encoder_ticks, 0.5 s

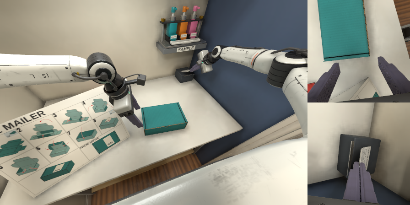R joints 90 48 -112 44 115 -35 77, 725 -507 128, 65 1 -76, 76 2 65, 0. L joints 104 18 -105 102 -78 62 -15, 414 -34 163, 2 -26 -97, -99 9 -5, 84. Torso joints 384. Base. Head -17 49. Camera 144 -23 550, 63 -20 -75, -30 -95 0
3068,2594,775,2546,3353,1650,2926,0,3227,2254,857,3209,1160,2758,1879,84,384,0,0,2048,1851,2603

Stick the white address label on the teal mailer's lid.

3139,2637,760,2623,3300,1613,2984,0,3227,2254,857,3209,1160,2758,1880,84,384,0,0,2048,1852,2603
